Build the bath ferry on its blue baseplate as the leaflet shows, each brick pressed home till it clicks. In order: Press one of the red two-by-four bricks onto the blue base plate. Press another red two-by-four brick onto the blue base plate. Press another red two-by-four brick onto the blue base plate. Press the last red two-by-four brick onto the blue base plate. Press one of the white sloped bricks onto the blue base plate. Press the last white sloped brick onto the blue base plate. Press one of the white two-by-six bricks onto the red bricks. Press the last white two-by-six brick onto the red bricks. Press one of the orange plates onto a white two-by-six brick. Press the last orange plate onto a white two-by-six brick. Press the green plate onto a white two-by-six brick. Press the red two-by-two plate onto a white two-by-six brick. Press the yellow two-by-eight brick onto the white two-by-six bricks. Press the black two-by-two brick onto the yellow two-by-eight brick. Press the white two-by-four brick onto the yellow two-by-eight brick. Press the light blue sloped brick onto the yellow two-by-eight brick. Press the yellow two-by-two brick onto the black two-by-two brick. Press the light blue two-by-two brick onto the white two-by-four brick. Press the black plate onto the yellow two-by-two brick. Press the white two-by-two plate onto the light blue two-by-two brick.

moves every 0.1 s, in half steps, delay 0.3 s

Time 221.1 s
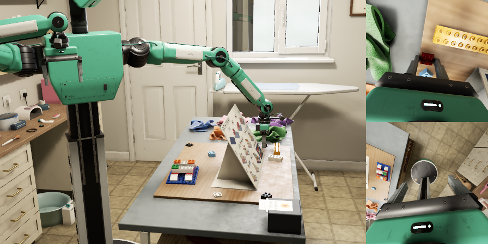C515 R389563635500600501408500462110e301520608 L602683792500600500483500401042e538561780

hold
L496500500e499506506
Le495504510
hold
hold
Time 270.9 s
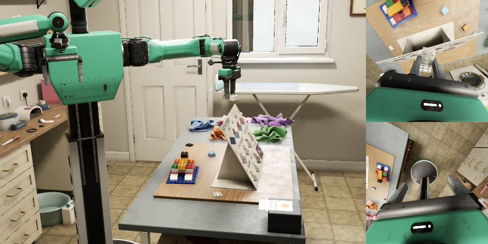C515 R389563635500600501408500462110e301520608 L546599716501600500569499573030e526550806

L424532483500540502500
L426536480500538502500
L428538478500538500500
L430542476500538500500
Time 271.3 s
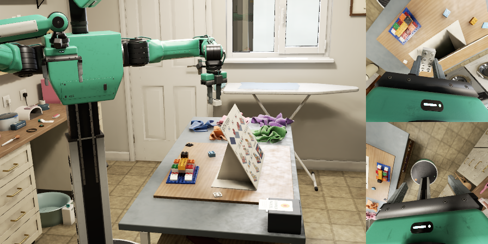C515 R389563635500600501408500462110e301520608 L529604713501600500587500550030e526550806

L433548472500540500500
L435556468500540500500
L437566467500538500500
L437576467500538502500
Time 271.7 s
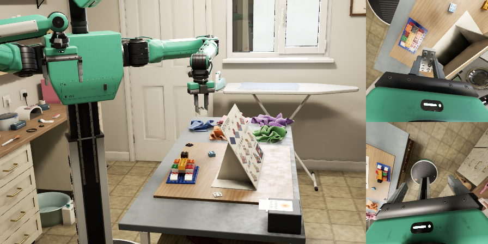C515 R389563635500600501408500462110e301520608 L515613708501600500597499523030e530549800

L439590471498532502500
L446606479498520500500
L457614492498510500500e521526416
L470614505e512530433
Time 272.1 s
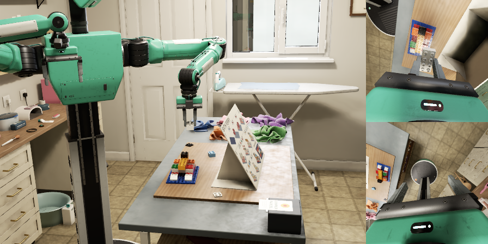C515 R389563635500600501408500462110e301520608 L502628701500600501600500495030e537550785

L485598513e506528455
L494574521
L499544516
L499520508
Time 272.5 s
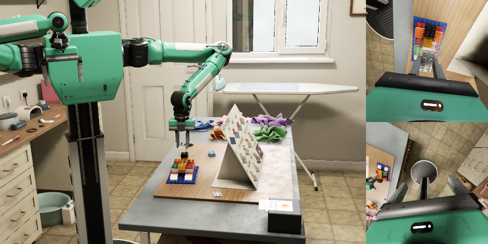C515 R389563635500600501408500462110e301520608 L494653699500600500599500488030e542556768

L498506502
hold
hold
hold
